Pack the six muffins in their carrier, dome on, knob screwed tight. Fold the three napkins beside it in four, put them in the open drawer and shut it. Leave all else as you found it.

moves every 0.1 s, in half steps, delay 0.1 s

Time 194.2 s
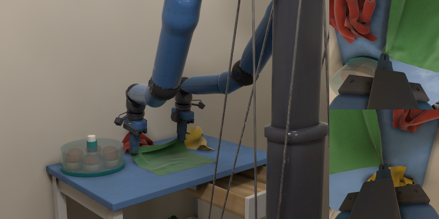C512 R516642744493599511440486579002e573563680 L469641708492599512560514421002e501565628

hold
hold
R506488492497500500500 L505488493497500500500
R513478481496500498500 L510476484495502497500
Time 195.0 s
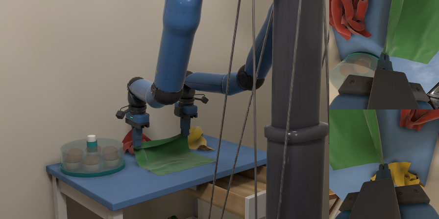C512 R521634736495600507441491580002e579568674 L474633700495600507559509420002e504568621

R527484455495502497500 L527484458495502497500
R529488454493502495500 L527490455495502497500
R532496454 L527496455495502497500
R532502454496502495500 L527504455495502497500
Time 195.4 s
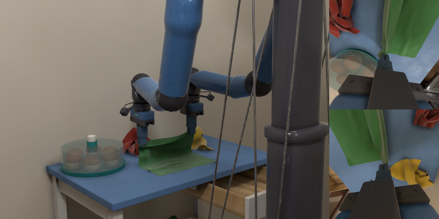C512 R528631726497600503441496581002e585572667 L480631691498600503558504418002e507572613

R530512455 L527514458
R527518458496502498500 L527520461497502497500
R527524458496502498500 L525524462497502497500
R525528459497502497500 L524528463496502498500
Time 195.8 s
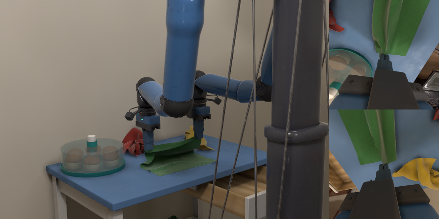C512 R534635716499600501443499582002e591575660 L486635682500600501557501418002e511575605

R524532463 L524532466
R522534467 L521534469
R519536473 L517534474
R516534478 L516532478
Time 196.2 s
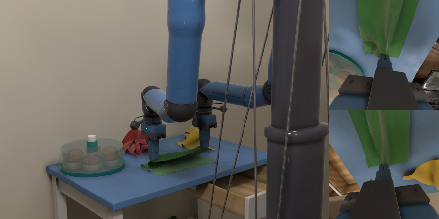C512 R539642709500600500443500582002e596577654 L490642675500600500556500417002e513576599

R513526481 L512526484
R509518486 L508518488
R505510493 L505508493
L500502497
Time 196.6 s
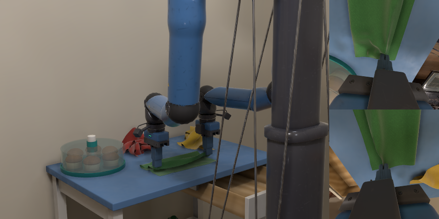C512 R541647706500600500443500582002e599577652 L492647672500600500556500417002e514577596

hold
hold
R503504495 L503502495
R506508489 L506508489
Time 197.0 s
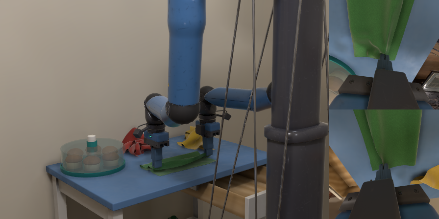C512 R541647706500600500443500582002e599577652 L492647672500600500556500417002e514577596

R508508488 L507510486
R506508489 L507508486
R506508492 L505506490
R506506492 L503506492
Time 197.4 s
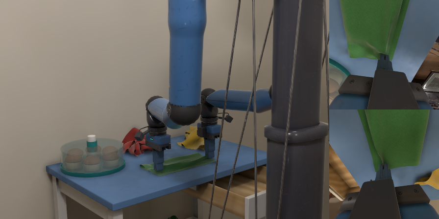C512 R543649703500600500443500582002e601577650 L494649669500600500556500417002e515577593

hold
hold
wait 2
R500500500500500500538 L500498500500500500538
hold
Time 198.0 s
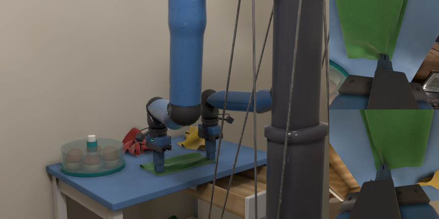C512 R543650703500600500443500582002e601578650 L494649668500600500556500417002e515577593

L500500500
hold
hold
hold
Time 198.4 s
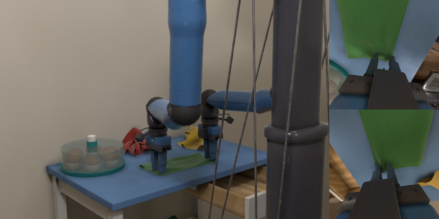C512 R543650703500600500443500582026e601578650 L494649668500600500556500417039e515577593

hold
hold
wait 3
R501482502500508500500 L500486500500490500496
R504464502500518500500 L500474500500480500500
